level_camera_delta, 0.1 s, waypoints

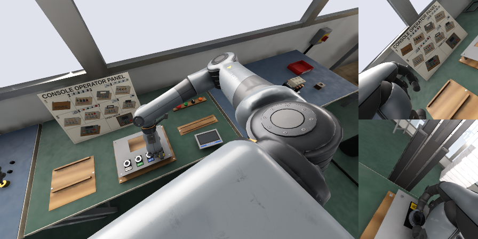R -105 657 228, 0 100 -2, 24 -2 -97, 13, tips 17 27 108, 26 70 109, 6 43 75, -13 40 66. L -529 425 29, 0 100 0, 14 0 -99, 19, tips 18 -21 108, 26 -70 109, 6 -44 75, -13 -40 67. Base. Head -33 57. Camera 714, 0 84 54, 100 0 0

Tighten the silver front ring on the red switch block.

R502499503500577500487t502514494i499484492m500500497r500500498 L503499501500501500501t501500500i500500501m500500500r500500500 B500500500 E500500
